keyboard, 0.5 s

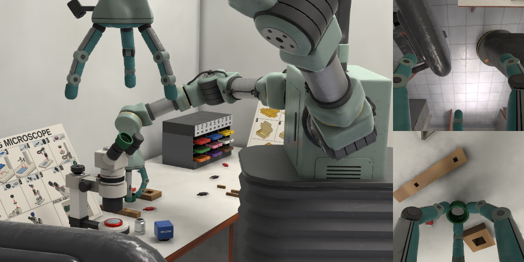R -197 603 1861, 0 100 0, 1 0 100, 31, tips 0 -25 146, 20 11 145, -20 11 145. L -106 132 930, 1 100 0, 0 0 100, 142, tips 0 82 147, 71 -41 147, -71 -41 147. Base. Camera 638, 0 21 98, 100 -2 0

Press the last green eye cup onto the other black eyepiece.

R> d10 r73 s39 i2 j4 x15
